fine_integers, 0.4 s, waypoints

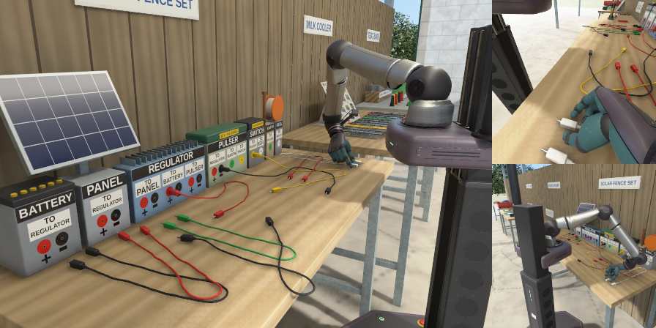R 220 -341 15, -53 20 -82, 35 94 0, 14, tips 15 26 125, 15 67 126, 6 43 74, -10 41 66, -22 39 59. Base. Camera 356 1156 425, 18 -94 -27, -98 -19 0
21981,-34127,1530,-4564,-25005,-1464,1415,1486,2609,12474,1543,6736,12581,640,4312,7391,-968,4060,6558,-2151,3935,5945,0,0,0

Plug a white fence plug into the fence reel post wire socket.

21927,-34102,1489,-4566,-25013,-1452,465,1496,3212,12473,1542,6020,12587,634,4318,7353,-969,4050,6483,-2120,3926,5889,8,16,-1
